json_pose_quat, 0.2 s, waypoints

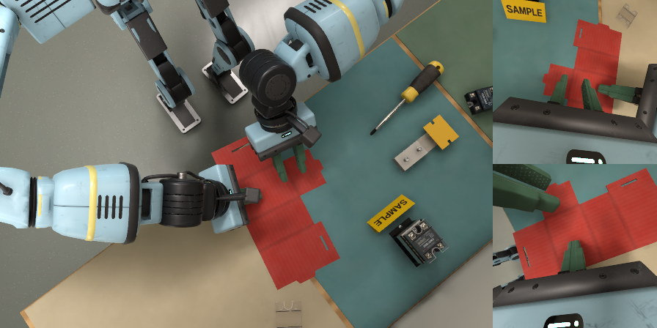R 524 -156 17, 21 54 -81, 93 -36 1, 0. L 533 -76 63, 58 -13 -80, -19 -98 2, 28. Base. Camera 611 -236 894, -16 12 -98, 60 80 0
{"right": {"position": [0.524, -0.156, 0.017], "rotation": [0.171, -0.784, -0.541, -0.253], "gripper": 0.000}, "left": {"position": [0.533, -0.076, 0.063], "rotation": [0.041, 0.946, -0.087, 0.311], "gripper": 0.028}, "base": [0.000, 0.000, 0.000]}

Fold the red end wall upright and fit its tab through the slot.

{"right": {"position": [0.525, -0.156, 0.013], "rotation": [0.169, -0.787, -0.537, -0.252]}, "left": {"position": [0.515, -0.073, 0.028], "rotation": [0.034, 0.934, -0.090, 0.343], "gripper": 0.014}, "base": [-0.001, 0.000, 0.000]}
